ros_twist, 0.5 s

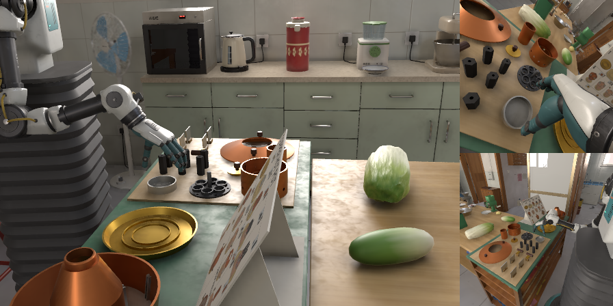R 434 -323 88, 1 2 -100, 98 -19 1, 96, tips 15 -10 124, 21 104 125, 4 104 125, -12 105 122, -28 103 103. Base. Camera 637 -1506 567, -1 93 -36, 100 0 -4

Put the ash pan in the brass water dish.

twist: {linear: {x: 0.000, y: 0.005, z: 0.002}, angular: {x: 0.00, y: 0.00, z: 0.00}}
gripper: {position: 0.096}
thumb: {thumb_x: 0.000, thumb_y: 0.000, thumb_z: 0.000}
index: {index_x: 0.000, index_y: 0.000, index_z: 0.000}
middle: {middle_x: 0.000, middle_y: 0.000, middle_z: 0.000}
ring: {ring_x: 0.000, ring_y: 0.000, ring_z: 0.000}
little: {little_x: 0.000, little_y: 0.000, little_z: 0.000}
cmd_vel: {linear: {x: 0.000, y: 0.000}, angular: {z: 0.000}}
